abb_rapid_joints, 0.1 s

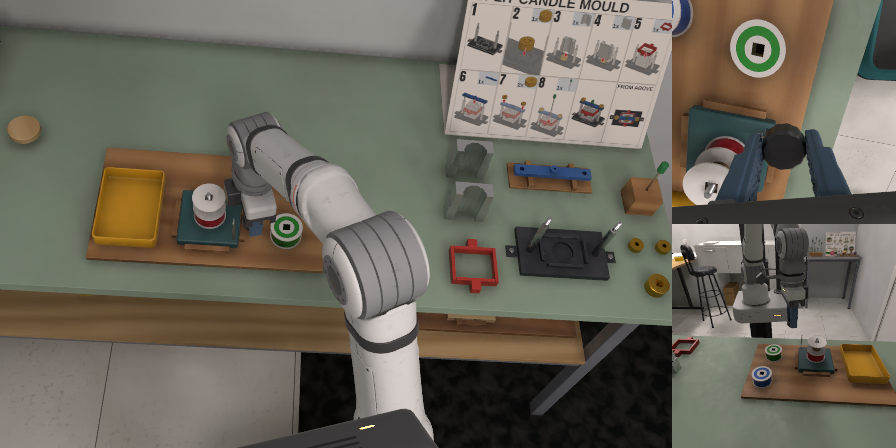R joints -17 19 106 1 54 -81, 529 157 928, 1 1 -100, -99 -13 -1, 33. Torso joints 399. Camera -159 242 2084, 49 -17 -85, -15 -98 11
MoveAbsJ [-17.2,19.3,106.2,0.9,53.9,-80.7], vmax, fine, tool0;
g_MoveTo 32.9;
Set_torso [399.4];

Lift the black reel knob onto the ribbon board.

MoveAbsJ [-16.8,21.6,110.5,0.4,47.6,-70.8], vmax, fine, tool0;
g_MoveTo 0.4;
